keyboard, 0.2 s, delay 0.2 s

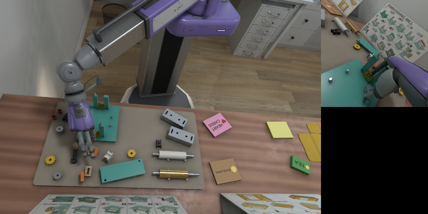R -126 721 373, 7 100 -2, 37 -4 -93, 75, tips 19 23 123, 21 75 124, 4 150 97, -18 141 93, -17 29 64. Base. Camera 766, 14 81 58, 98 -18 0

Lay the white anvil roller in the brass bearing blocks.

> r20 x10 thumb -5 -11 -1 index 0 2 -1 middle 0 -50 25 ring 5 -42 26 little -5 20 35
